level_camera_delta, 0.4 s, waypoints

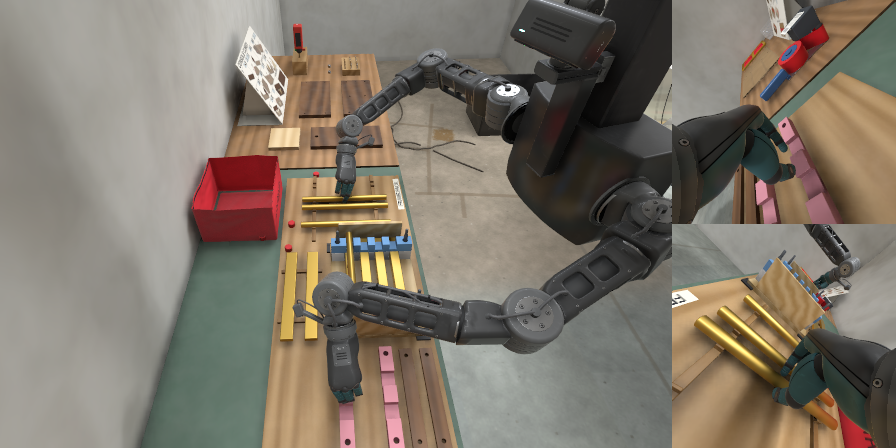R 16 881 1016, -17 98 -10, 3 -10 -99, 11, tips 15 28 124, 15 66 125, 6 44 74, -10 40 66. L 9 848 362, 17 99 0, -3 0 100, 11, tips 15 -28 124, 15 -65 125, 6 -43 74, -10 -40 66. Base. Camera 1698, -1 70 71, 100 1 0

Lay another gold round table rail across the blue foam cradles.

R500504500499501501499t500502500i500497500m500500499r500500500 L500500500500501500501t500500500i499499500m500500499r500500500 B500500500
